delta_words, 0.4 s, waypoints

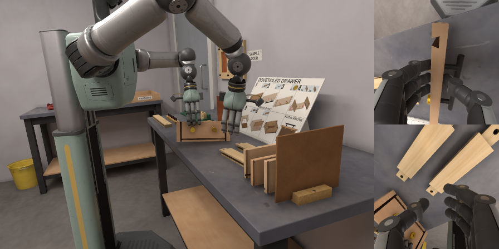R 151 229 887, -9 97 23, -37 18 -91, 24, tips 0 -21 145, 23 20 147, 0 20 147, -23 20 147. L 14 243 1091, 3 95 -32, -1 32 95, 12, tips 0 16 145, 23 -14 146, 0 -14 146, -23 -14 146. Base. Camera 1141, -2 22 97, 100 7 0

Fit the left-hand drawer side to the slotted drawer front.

R right 27 up 17 near 109 tipnear 9 ccw 23 tipright 7 open 1t500500500i500500500m500500500r500500500 L right 7 up 5 away 14 tipaway 8 cw 28 tipright 5 close 12t500480491i500511496m500511495r500512495 B500500500
